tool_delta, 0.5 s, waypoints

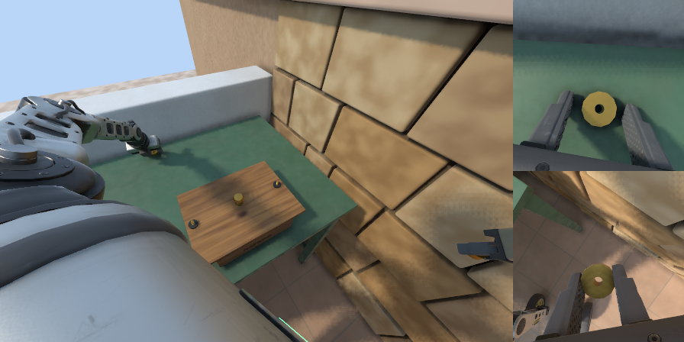R 445 365 110, 7 95 30, 97 0 -24, 29. L -474 532 592, -16 87 47, 95 0 32, 51. Base. Head 34 48. Camera 547, 0 74 67, 100 0 0

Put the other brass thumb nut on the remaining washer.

R500500500500500500471 L501500498500500500470
